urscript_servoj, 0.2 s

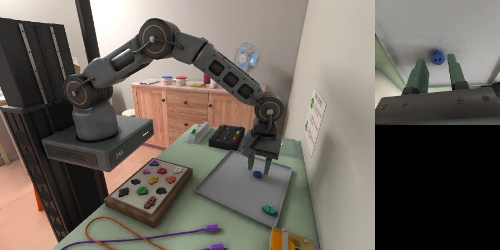R joints -3 56 70 0 54 104, 632 31 41, 1 0 -100, -98 18 -1, 35. Torso joints 468. Base. Camera 586 -482 377, -31 87 -39, 94 33 -2
servoj([-0.0552, 0.9721, 1.2304, -0.0014, 0.9341, 1.8104])
rq_move(160)
set_torso([0.468])
set_base([0.000, 0.000, 0.0000])

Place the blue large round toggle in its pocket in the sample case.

servoj([-0.0539, 1.0018, 1.2172, 0.0030, 0.9241, 1.8066])
set_base([0.000, 0.000, 0.0004])
